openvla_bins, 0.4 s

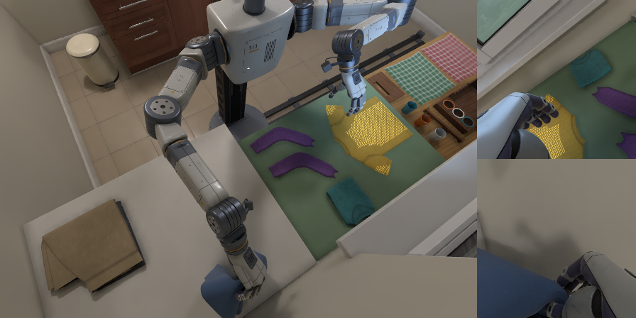R 11 331 596, -28 80 53, 83 47 -28, 4, tips 16 39 124, 20 60 126, 4 57 125, -12 54 121, -28 53 109. L 391 -211 852, -2 37 93, -60 -74 28, 83, tips 15 2 125, 21 -96 125, 4 -96 125, -13 -96 122, -28 -97 106. Base. Camera 914, 3 -37 -93

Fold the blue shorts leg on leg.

132 105 136 140 125 115 0 128 128 128 128 128 128 128 128 128 128 128 128 128 128 128 128 128 128 128 128 128 220 128 128 128 128 128 128 128 128 128 128 128 128 128 128 128 128 128 128
